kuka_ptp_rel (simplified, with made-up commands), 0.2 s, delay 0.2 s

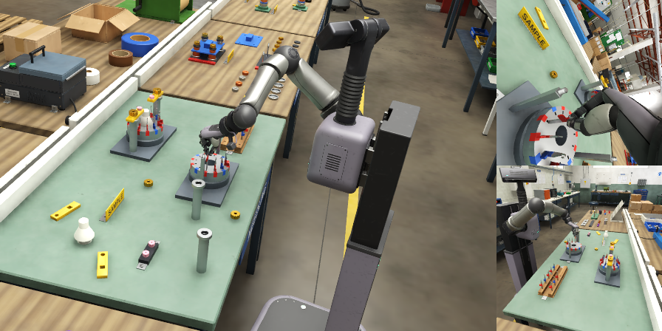R joints 127 1 71 105 -99 -81 96, 435 118 142, 11 -20 -97, 99 6 10, 0, tips 12 31 105, 14 44 106, 6 37 61, -9 34 54. Torso joints 721. Base. Camera -157 1504 1000, 27 -82 -51, -92 -37 11

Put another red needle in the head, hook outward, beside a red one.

PTP_REL {A1 -0.86, A2 -0.63, A3 -1.29, A4 0.38, A5 -1.19, A6 0.83, A7 1.47}
